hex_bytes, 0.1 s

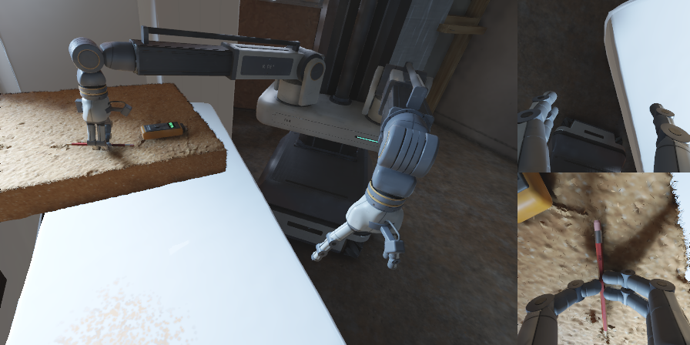R -381 450 683, -3 100 0, 14 0 -99, 1, tips 0 -11 129, 12 7 130, -12 7 131. L 238 437 354, 0 100 0, -100 0 -3, 126, tips 0 75 145, 12 -74 147, -12 -74 147. Camera 923, 6 58 81, 99 -11 0

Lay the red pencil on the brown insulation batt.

8037FE813800800800FED800800800800800800800800800800800800800800800000800800800800800800800800800
